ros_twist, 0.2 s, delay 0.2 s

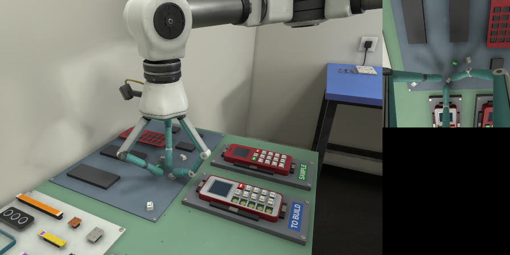R 462 182 797, 0 0 -100, -12 -99 0, 21, tips 0 -17 167, 15 8 167, -15 8 167. Base. Camera 116 402 1105, 70 -57 -43, -63 -78 -1

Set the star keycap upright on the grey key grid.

twist: {linear: {x: 0.001, y: -0.003, z: -0.004}, angular: {x: 0.00, y: 0.00, z: 0.00}}
gripper: {position: 0.012}
thumb: {thumb_x: 0.000, thumb_y: 0.024, thumb_z: 0.000}
index: {index_x: -0.020, index_y: -0.010, index_z: 0.000}
middle: {middle_x: 0.016, middle_y: -0.008, middle_z: 0.000}
cmd_vel: {linear: {x: 0.000, y: 0.000}, angular: {z: 0.00}}
